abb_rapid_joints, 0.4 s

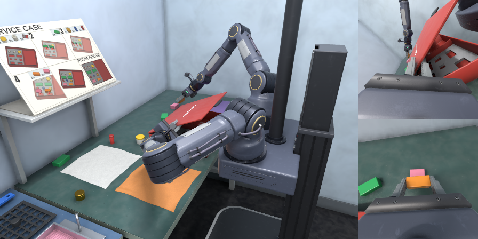R joints 36 43 10 99 -9 -11 -28, 594 -405 68, 72 -4 -69, -6 -100 0, 60. L joints 64 77 55 111 10 44 -168, 388 60 135, 0 -100 0, -71 0 -71, 16. Torso joints 486. Base. Camera -101 1014 657, 41 -81 -42, -90 -44 -3
T_ROB_R: MoveAbsJ [36.0,42.8,9.9,98.6,-8.8,-11.0,-27.9], vmax, fine, tool0;
T_ROB_R: g_MoveTo 59.5;
T_ROB_L: MoveAbsJ [64.2,76.9,54.7,111.2,9.7,44.2,-168.5], vmax, fine, tool0;
T_ROB_L: g_MoveTo 15.6;
Set_torso [485.6];
Set_base [0.0,0.0,0.0];

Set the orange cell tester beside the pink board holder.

T_ROB_R: MoveAbsJ [42.1,43.6,13.6,104.0,-9.4,-16.1,-31.8], vmax, fine, tool0;
T_ROB_R: g_MoveTo 56.8;
T_ROB_L: MoveAbsJ [64.1,76.8,54.8,111.3,9.9,44.1,-168.4], vmax, fine, tool0;
T_ROB_L: g_MoveTo 15.2;
Set_base [0.0,-0.2,0.0];
